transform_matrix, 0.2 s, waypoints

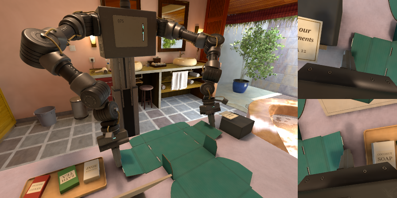R 589 -263 24, 37 2 -93, 0 -100 -2, 0. L 593 272 25, 37 -2 -93, -1 -100 2, 0. Base. Camera 983 -332 455, -82 43 -39, 47 88 -1
right matrix: 0.927 0.001 0.375 0.589 -0.008 -1.000 0.023 -0.263 0.375 -0.024 -0.927 0.024; gripper: 0.000
left matrix: 0.927 -0.013 0.374 0.593 -0.004 -1.000 -0.024 0.272 0.374 0.021 -0.927 0.025; gripper: 0.000
base: 0.000 0.000 0.000

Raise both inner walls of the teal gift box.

right matrix: 0.927 0.054 0.371 0.590 -0.007 -0.987 0.163 -0.235 0.375 -0.153 -0.914 0.056
left matrix: 0.928 -0.066 0.367 0.593 -0.005 -0.986 -0.164 0.244 0.373 0.150 -0.916 0.057
